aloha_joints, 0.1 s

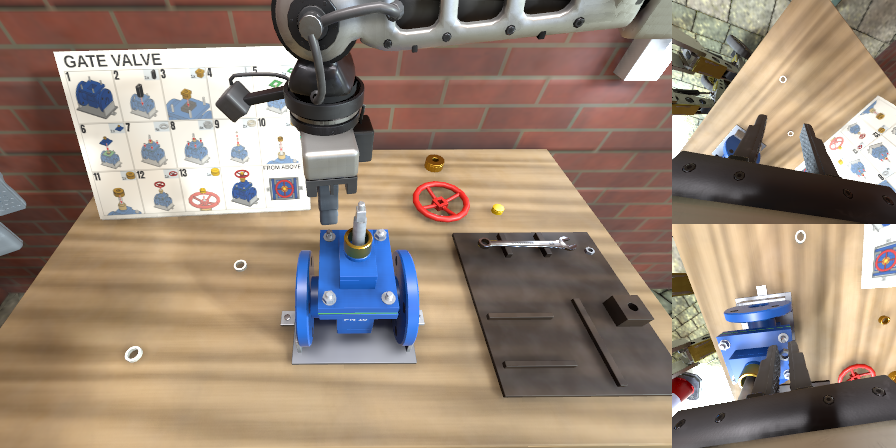R joints 107 13 -101 98 -74 81 -15, 390 10 195, 0 0 -100, 99 12 0, 12. L joints 145 73 -122 129 -65 97 -7, 301 284 274, 0 0 -100, 87 50 0, 43. Torso joints 353. Base. Head 0 49. Camera 118 1 476, 66 0 -75, 0 -100 0
[2.538, 1.273, -2.135, 2.259, -1.140, 1.697, -0.115, 0.39, 1.872, 0.225, -1.760, 1.708, -1.290, 1.421, -0.257, 0.11, 0.353, 0.000, 0.000, 0.000, 0.000, 0.849]

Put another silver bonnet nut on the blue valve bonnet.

[2.538, 1.274, -2.136, 2.259, -1.140, 1.697, -0.115, 0.39, 1.858, 0.212, -1.767, 1.704, -1.304, 1.404, -0.249, 0.06, 0.353, 0.000, 0.000, 0.000, 0.000, 0.849]
